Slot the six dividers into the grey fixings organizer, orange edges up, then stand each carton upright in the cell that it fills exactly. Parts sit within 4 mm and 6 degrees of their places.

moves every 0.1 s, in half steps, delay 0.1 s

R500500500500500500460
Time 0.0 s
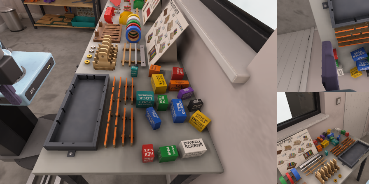C546 R440558297499600500498500600072e387476350

R504508507500494500460
R512520517500484500460
R528542540500466500460
R545564562500444500469
R557580581500428500500
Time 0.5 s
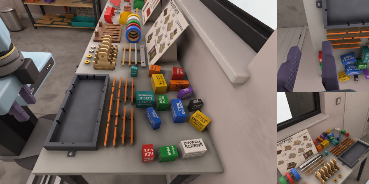C546 R444565303499600500478499598025e389476351

R564584592498418500500
R567584598499414498500
R567582598500414498500
R565582596500414500500
R567584596500414500500
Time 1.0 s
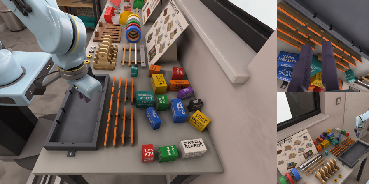C546 R461588329499600500415499553016e401482351

R559584586500424498500
R547584569500438498500
R530570546500460498500
R517546523500480500500
R505522505
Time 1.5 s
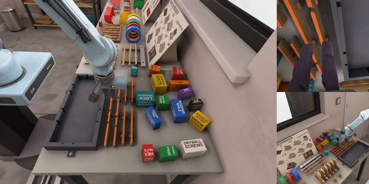C546 R473609348499600500400499498016e421496351

R502508500500498498500
hold
hold
R500502500
R500506498
R501514496
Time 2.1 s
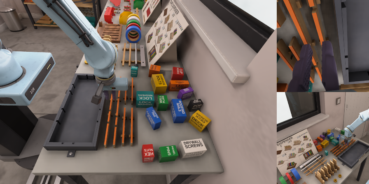C546 R473611348500600500400500497016e421497350

R501524496
R500532498501500502500
R500536498
R500536498
R500528500
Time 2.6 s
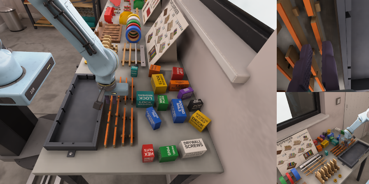C546 R474618347499600501400499497016e425501349

R500518502
hold
R500502500
R500500500500500500485
R500500500
hold
